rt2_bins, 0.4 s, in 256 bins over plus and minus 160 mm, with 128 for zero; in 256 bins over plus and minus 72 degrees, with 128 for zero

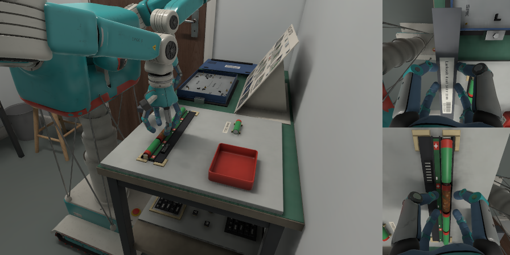R 402 -167 48, 1 0 -100, -73 68 -1, 42, tips 0 -28 123, 27 0 123, 0 27 123, -27 0 123. L 313 47 79, 0 0 -100, 69 73 0, 47, tips 0 32 123, 29 0 123, 0 -28 123, -33 0 123. Base. Camera 659 -661 385, -28 81 -52, 94 34 3

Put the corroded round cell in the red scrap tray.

0 128 128 124 128 128 127 171 128 128 128 128 128 128 128 128 128 128 128 128 128 128 128 128 128 128 191 128 128 128 128 128 128 128 128 128 128 128 128 128 128 128
